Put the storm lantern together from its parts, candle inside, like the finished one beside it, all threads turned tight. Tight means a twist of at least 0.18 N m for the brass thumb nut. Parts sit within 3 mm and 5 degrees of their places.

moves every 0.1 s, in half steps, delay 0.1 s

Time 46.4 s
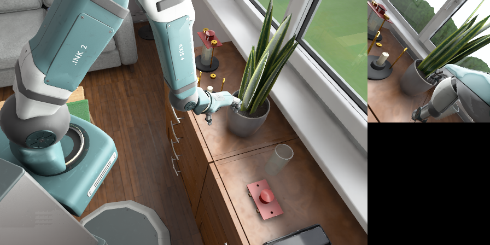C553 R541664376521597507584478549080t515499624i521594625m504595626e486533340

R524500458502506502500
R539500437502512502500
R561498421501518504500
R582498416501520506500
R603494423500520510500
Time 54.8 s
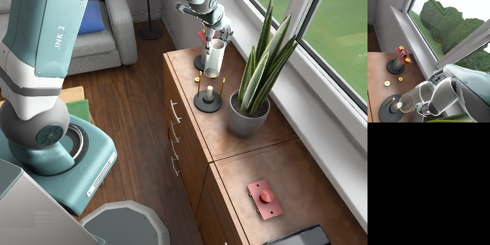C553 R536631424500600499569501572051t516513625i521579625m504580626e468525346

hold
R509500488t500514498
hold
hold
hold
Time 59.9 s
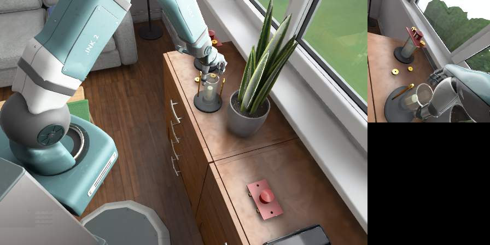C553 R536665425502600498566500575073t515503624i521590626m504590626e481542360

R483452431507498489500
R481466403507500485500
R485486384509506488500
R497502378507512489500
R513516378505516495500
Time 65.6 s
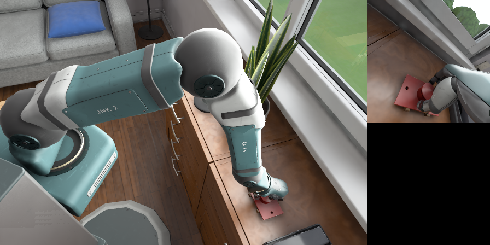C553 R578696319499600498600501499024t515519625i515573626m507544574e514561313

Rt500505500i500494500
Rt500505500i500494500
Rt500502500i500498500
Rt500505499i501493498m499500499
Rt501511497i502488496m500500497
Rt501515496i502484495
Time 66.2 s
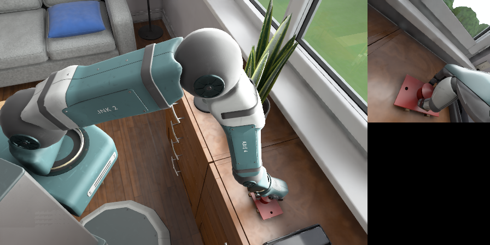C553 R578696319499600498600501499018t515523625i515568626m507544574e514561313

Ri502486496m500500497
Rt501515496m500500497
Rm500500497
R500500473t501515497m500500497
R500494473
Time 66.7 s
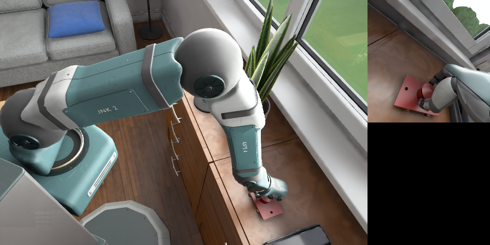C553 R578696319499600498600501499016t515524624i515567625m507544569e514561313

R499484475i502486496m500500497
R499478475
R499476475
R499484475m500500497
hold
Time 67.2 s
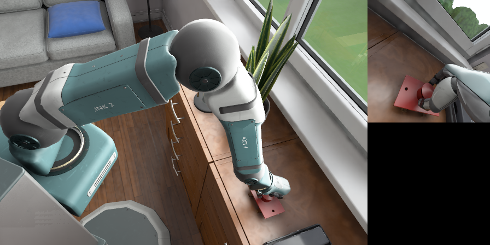C553 R578691319499600498600501499017t515524624i515567625m507544566e512558313

hold
hold
R487492493502496500500
R474484515504492501500
R459474536504488501500
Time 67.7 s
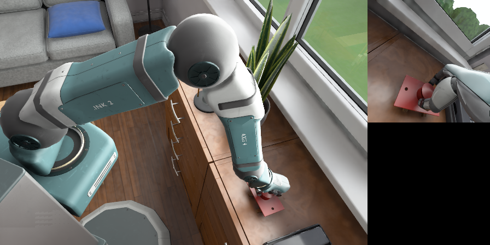C553 R576690321499600498600501501017t515524624i515567625m507544563e512556313

R450466550504484501500
R442462559504480501500
R439460562504480501500
R437460564503478503500
R436460566503478503500
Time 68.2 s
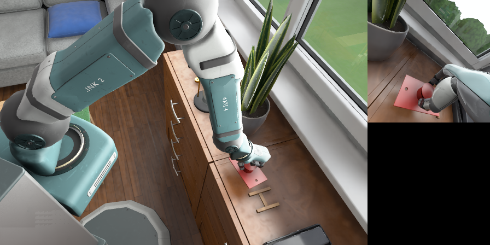C553 R562680341499600499599501515017t515524624i515567625m507544563e504546323

R436460568503476503500
R438458568503476503500
R440458568503476503500
R442458569503476503500
R443456571503476503500
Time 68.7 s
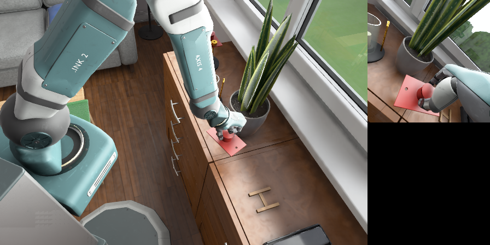C553 R545669363498600500594502534017t515524624i515567625m507544563e490534333

R445454574503474503500
R448454578503474503500
R457456583502472500500
R470462590502472500500
R482468598500472500500
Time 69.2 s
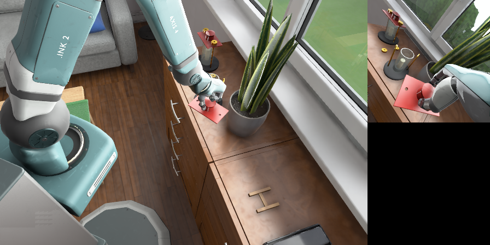C553 R530658386498600500584502555017t515524624i515567625m507544563e476526339

R502482603500474500500t503515496m500501499
R520494605498476498500
R531504601498478498500
R535508590498482498500
R531508571500486498500
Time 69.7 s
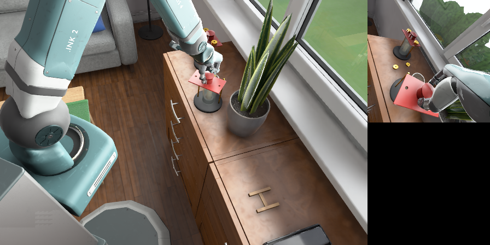C553 R532655414500600497570503571017t516524624i515567625m507545562e474530349

R526506549500490498500
R518504522t500514497
hold
R508500492
hold
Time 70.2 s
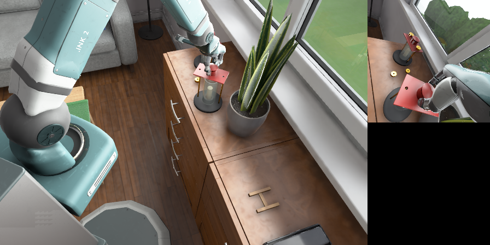C553 R536656424501600496566502575017t516524624i515567625m507545562e477535356

hold
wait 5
R508502494500498500500
R511504496500496498500
R511506496
R512508494
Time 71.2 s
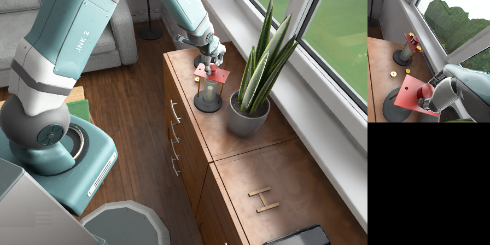C553 R536657425502600496565502576017t516524624i515567625m507545562e477536356

R508510494500498500500
R508510492
R506508491
R507506489
R507504489
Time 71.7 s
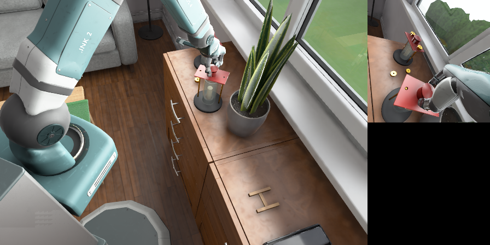C553 R536659425503600495565502576017t516524624i515567625m507545562e478537357

R508504490
R508504492
R506506491
R506508491
R507510489
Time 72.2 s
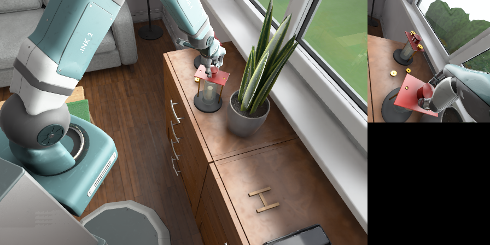C553 R537660425503600496565502576017t515524624i515567625m507545562e479538358

R507512489
R507512489
R507512489
R507512489
hold
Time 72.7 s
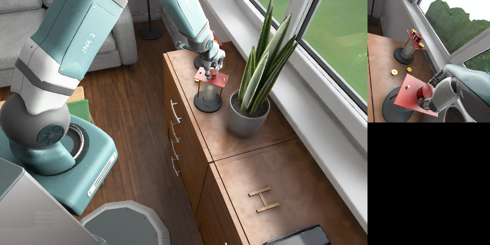C553 R537663425503600496565502576017t516524624i515567625m507545562e480540359

hold
R504502491
hold
Rt500512497i501489497
Rt500504499i500496499
Rt500499500i500501500
Rt501497500i501503500
Rt501495500i501504500
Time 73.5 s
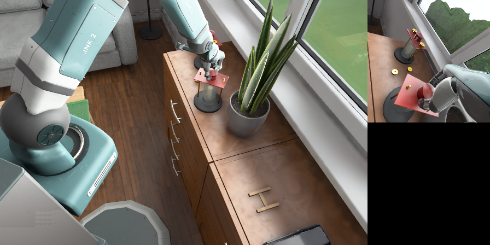C553 R536664425503600496565502576019t515523624i515569625m507545562e480540359

Rt500487500i500513500m500499505
Rt500491500i500512500m500499506
Ri500508500m500500506
Rt500499500m500500506
Rm500500506
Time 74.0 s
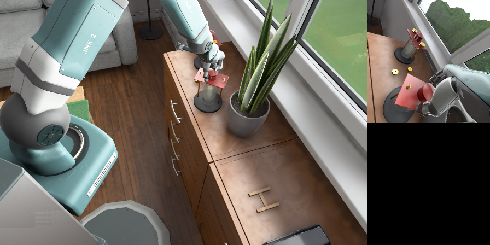C553 R536664425503600496565502576035t516512624i515581625m507544568e480540359

hold
hold
R508478490
R508454492
R507440495
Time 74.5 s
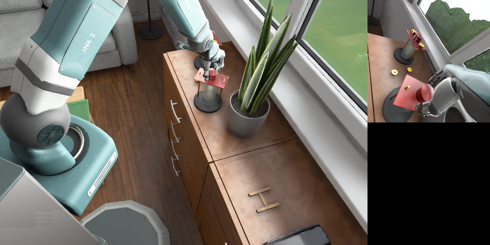C553 R537661425503600496565502576035t516512624i515581625m507544574e480539359

R507442504502500502500
R512462527501500506500
R515490551497502512500
R521520572497502514500
R522542583499502512500
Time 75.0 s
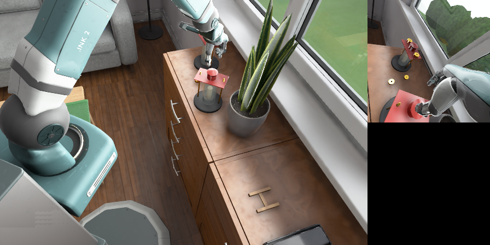C553 R538652434497600494565506575035t516512624i515581625m507544574e477537358

R521564579502504511500
R520580566502504509500
R518594549503504505500
R514602536505504503500t500505500i500495500
R510604527506504501500
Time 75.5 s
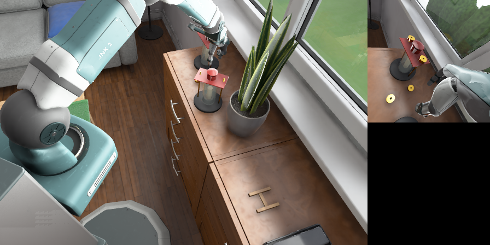C553 R542670453490599494567511573035t516512624i515581625m507544574e484558372

R507598524506502499500t500505500i500495500
R504580517t500504500i500496500
R504560511504500501500i500496500
R503534503i500499500
Rt499504499i500495499
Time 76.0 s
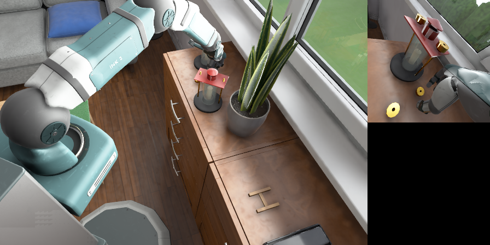C553 R543691460489599497568510572025t516519624i515574625m507544574e488578379

Rt499500500i500501500
hold
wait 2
R502500492
R499500494
hold
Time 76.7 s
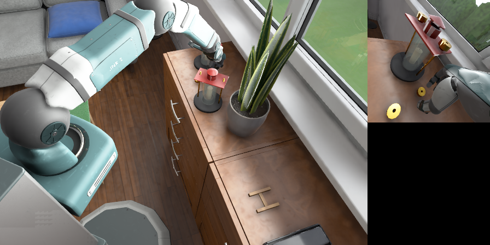C553 R542691461489599497568510572025t515519624i515574625m507544574e488580380

hold
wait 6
R512514503
R518530510
R515542505
R507540497
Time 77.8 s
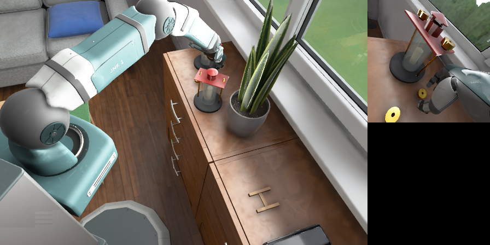C553 R544694463489599497568510572025t515519624i515574625m507544574e488585381

R502526490
hold
R502502490
Rt500505500i499496500
hold
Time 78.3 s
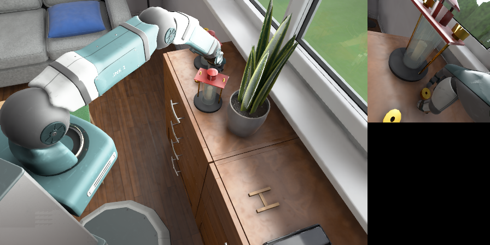C553 R544700463489599497568509572025t515519624i515574625m507544574e489591381

Ri500496500
Rt500504500i500495500
Rt500504500i500495500
Ri500495500
Rt500504500i500495500
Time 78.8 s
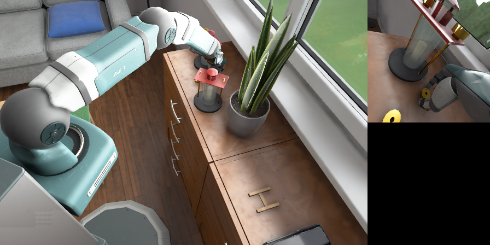C553 R544700463489599498568509572016t515525624i515569625m507544574e489591381

Rt500504500i500494500
Rt500504500i501494500
Rt500502499i501497499
Rt500506498i501493498m500499499
Rt501510497i502490497m500500497
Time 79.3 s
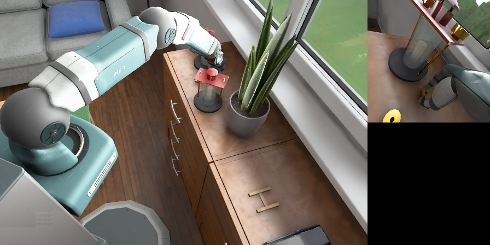C553 R544700463489599498568509572012t515528625i515565626m507544574e489591381

Ri501490497
Rt501510498m500500497
R502498492i501490497m500500497
R502492492m500500497
R504482493m500500497
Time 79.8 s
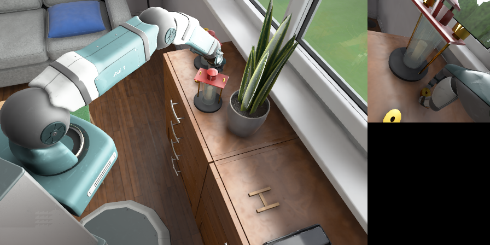C553 R544700463489599497568510572010t516529624i515564625m507544570e489591381

R504474491
R502474490t500510497m500500497
R502482492
Rm500500497
hold
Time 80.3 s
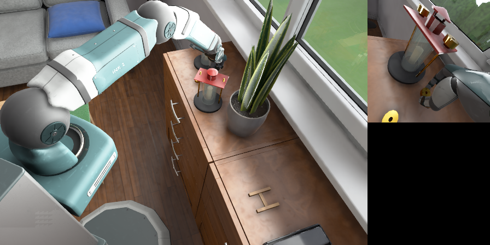C553 R544695463489599497568510572010t516529624i515564625m507544566e488587381

Rm500501498
R503496488
R507480479
R511460470500502500500
R515436458500502498500
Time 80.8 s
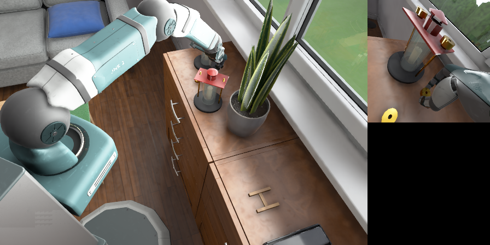C553 R545693462489599497569509572011t516529624i515564625m507545563e489585380

R520422449500502498500
R521412441500504498500
R522408437500504498500
R524408431501504496500
R523414425501504496500
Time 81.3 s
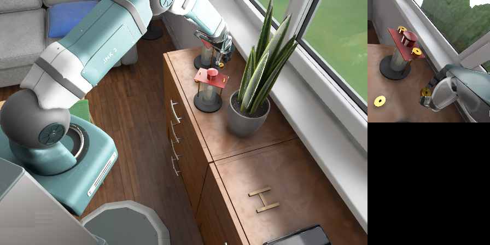C553 R549671450492600498571507570011t516529624i515564625m507545563e488563373

R521424417503506497500
R516438409502508498500
R505462405502512502500
R494486406500514508500
R489506420500514510500
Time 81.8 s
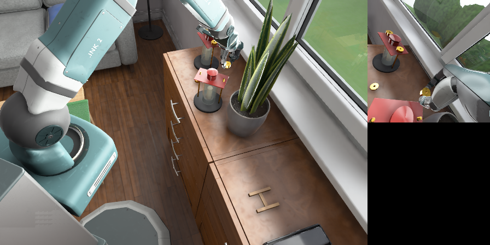C553 R550656430494600500577505564011t516529624i515564625m507545563e484544360

R489512438498512510500
R497510460
hold
R509502488500500502500
hold
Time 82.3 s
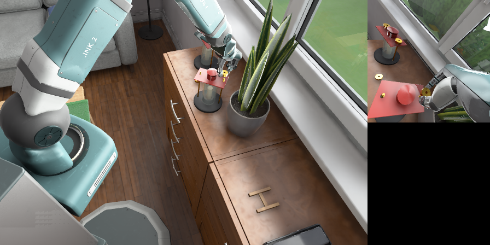C553 R547657421489599500581509558011t516529624i515564625m507545563e483539355

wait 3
R507500487
hold
hold
R507502487
Rt499510498
hold
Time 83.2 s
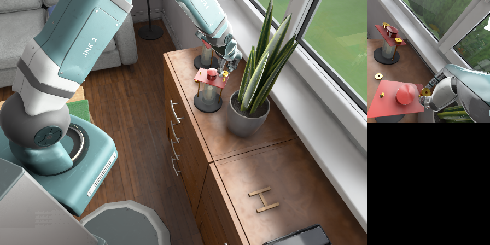C553 R547657421488599499581510558011t516529624i515564625m507545563e483540355

hold
hold
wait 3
R508502490
R508504490
R508508490502498500500
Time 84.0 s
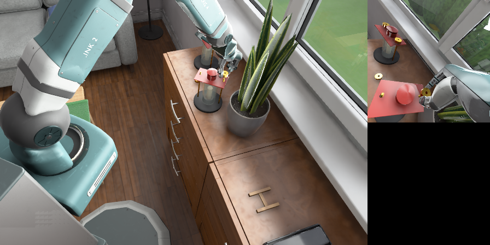C553 R547658421488599499581510558011t515529624i515564625m507545563e484540355

R507510489
R507510489
R507510487
R507508487
R507506487
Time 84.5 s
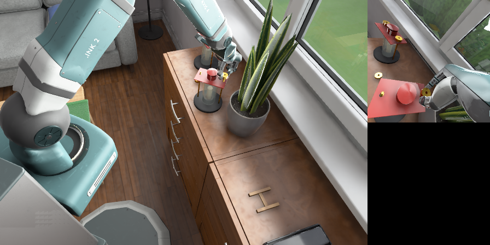C553 R547660421489599499581509558011t515529624i515564625m507545563e484541356

R507504489
R507504489
R507506489
hold
R507506489
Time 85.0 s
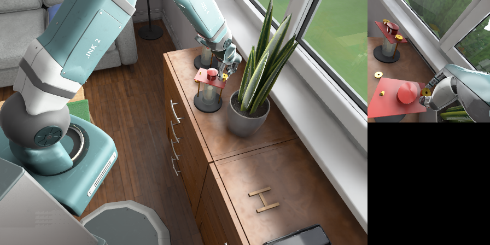C553 R547661421489599499581509558011t515529624i515564625m507545563e485542356

R507506489
R507508487
R507508487
R507508489
hold
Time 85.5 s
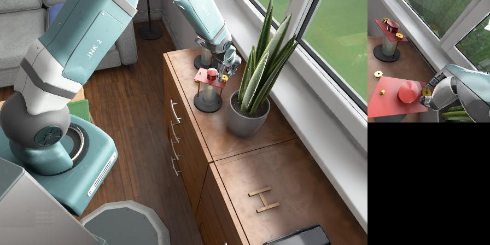C553 R547663421489599499581509558010t515529624i515565625m507545563e485542357

R507500487 B500500500
hold
hold
hold
hold
hold
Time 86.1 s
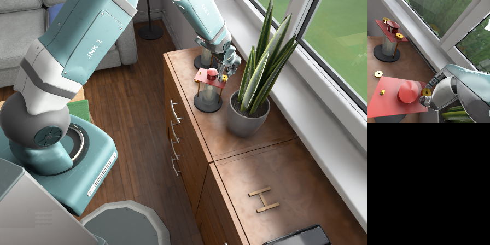C553 R547663421489599499581509558010t515529624i515565625m507545563e485543357

Rt501508498i501491498
Rt501503499i501496499
Rt500499500i500501500
Rt500497500i500503500
R509502488t500496500i500504500
hold
Rt500497500i500501500m500499502
R507500489m500499506
Ri500501500
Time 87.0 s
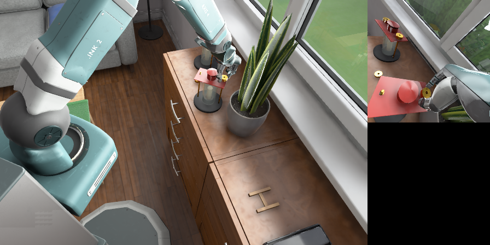C553 R548663421489599499581509558017t515525624i515569625m507545563e486543357

R507500489501494496500i500501500m499500506
R505500489500488490500m499500506
R505500489501484488500t501500500
R505502489501484486500m500500502
R505502489502488490500m500500501
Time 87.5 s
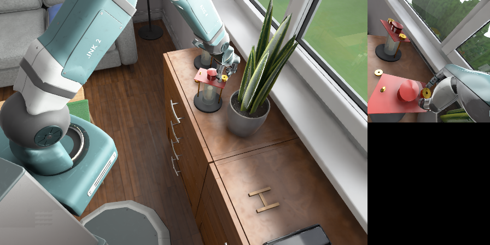C553 R547663421495600499577505564018t515524624i515570625m506544573e485542357

Rm500500501
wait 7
R509500488
hold
hold
hold
Rt500504500i500495500
hold
